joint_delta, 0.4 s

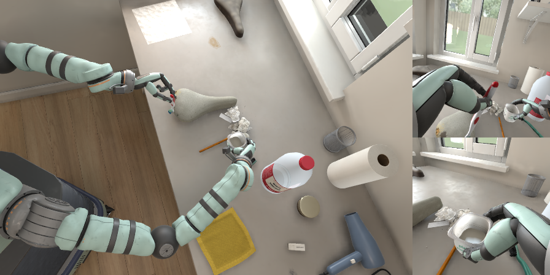R joints 30 70 16 69 97 -64 47, 621 -592 69, 39 50 -77, 79 -61 1, 53, tips 13 7 104, 17 74 105, 3 73 105. L joints 117 9 -68 65 -144 36 -79, 572 -333 256, -9 -87 -48, -96 20 -19, 0, tips 13 -31 104, 13 -48 106, 5 -38 53. Torso joints 94. Camera 226 -503 975, 37 3 -93, 44 -88 15

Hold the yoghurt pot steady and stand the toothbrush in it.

R379502538678474526606485t501505500i500497500m500498500 L500500500499500500500500t502481492i504519491m500500500
